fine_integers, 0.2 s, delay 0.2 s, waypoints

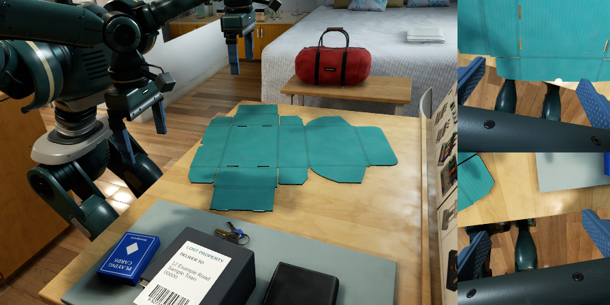R 373 -254 139, 0 0 -100, 0 -100 0, 110. L 470 77 201, 0 0 -100, 0 -100 0, 110. Base. Camera 751 -742 450, -33 79 -51, 94 34 -8
37282,-25406,13911,-31412,14,-12,11000,46969,7685,20148,-31416,-13,-5,11000,0,0,0

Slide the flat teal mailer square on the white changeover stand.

37313,-25369,13919,-31416,17,-19,11000,47001,7741,20129,-31414,-12,-5,11000,520,660,-71
